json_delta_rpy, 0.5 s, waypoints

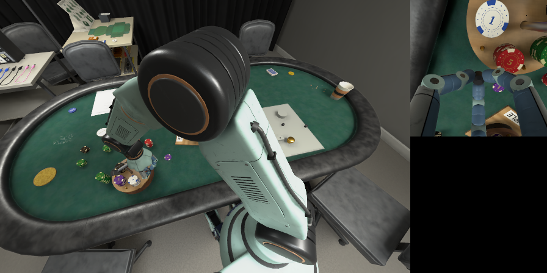R 349 309 890, -1 3 -100, 97 -24 -2, 10, tips 0 -14 145, 12 7 146, -10 6 145. Base. Camera 39 179 1477, 51 -25 -83, -44 -90 0

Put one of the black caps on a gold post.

{"arm": {"position": {"x": -9.7, "y": 70.5, "z": 11.9}, "rotation": {"roll": 2.0, "pitch": -1.4, "yaw": 32.2}, "grip": 0.00, "thumb": {"thumb_x": 0.0, "thumb_y": 16.2, "thumb_z": -9.1}, "index": {"index_x": -21.9, "index_y": -12.9, "index_z": -15.9}, "middle": {"middle_x": 21.0, "middle_y": -11.9, "middle_z": -14.9}}, "base": {"forward": 0.1, "left": -0.1, "turn_left": 0.0}}
